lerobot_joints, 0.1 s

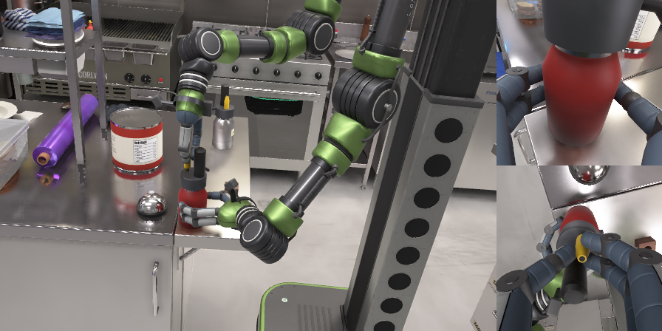R joints -44 23 73 28 -65 132, 470 214 178, 2 1 -100, -7 -100 -1, 3, tips 0 -11 145, 12 10 146, -12 10 146. L joints 38 1 44 74 -96 -40, 450 220 57, 88 -45 -17, -45 -89 0, 57, tips 0 38 145, 12 -36 146, -12 -36 146. Torso joints 818. Base. Camera 330 1110 652, 0 -88 -48, -99 -5 9
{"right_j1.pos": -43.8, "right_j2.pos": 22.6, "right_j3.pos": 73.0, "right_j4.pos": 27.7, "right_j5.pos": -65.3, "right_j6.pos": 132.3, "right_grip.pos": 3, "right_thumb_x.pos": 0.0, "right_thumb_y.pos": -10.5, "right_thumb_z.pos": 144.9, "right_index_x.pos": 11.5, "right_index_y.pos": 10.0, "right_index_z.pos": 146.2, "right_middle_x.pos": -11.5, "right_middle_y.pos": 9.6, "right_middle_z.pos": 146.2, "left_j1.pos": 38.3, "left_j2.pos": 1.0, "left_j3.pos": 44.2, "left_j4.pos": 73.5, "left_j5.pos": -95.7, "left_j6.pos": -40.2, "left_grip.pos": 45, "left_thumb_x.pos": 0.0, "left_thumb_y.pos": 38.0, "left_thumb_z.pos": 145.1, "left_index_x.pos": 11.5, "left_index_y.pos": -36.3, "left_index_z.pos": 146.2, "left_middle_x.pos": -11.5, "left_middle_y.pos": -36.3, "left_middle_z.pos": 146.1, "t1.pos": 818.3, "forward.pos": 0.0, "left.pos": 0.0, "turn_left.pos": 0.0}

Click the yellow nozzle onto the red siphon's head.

{"right_j1.pos": -43.7, "right_j2.pos": 22.5, "right_j3.pos": 72.4, "right_j4.pos": 27.9, "right_j5.pos": -64.7, "right_j6.pos": 131.9, "right_grip.pos": 0, "right_thumb_x.pos": 0.0, "right_thumb_y.pos": -0.2, "right_thumb_z.pos": 140.7, "right_index_x.pos": 11.5, "right_index_y.pos": -0.5, "right_index_z.pos": 141.5, "right_middle_x.pos": -11.5, "right_middle_y.pos": 0.6, "right_middle_z.pos": 142.7, "left_j1.pos": 38.2, "left_j2.pos": 1.1, "left_j3.pos": 44.1, "left_j4.pos": 73.5, "left_j5.pos": -95.5, "left_j6.pos": -40.2, "left_grip.pos": 33, "left_thumb_x.pos": 0.0, "left_thumb_y.pos": 11.6, "left_thumb_z.pos": 139.0, "left_index_x.pos": 11.5, "left_index_y.pos": -14.9, "left_index_z.pos": 141.7, "left_middle_x.pos": -11.5, "left_middle_y.pos": -14.8, "left_middle_z.pos": 141.7, "t1.pos": 818.2, "forward.pos": 0.0, "left.pos": 0.1, "turn_left.pos": 0.0}
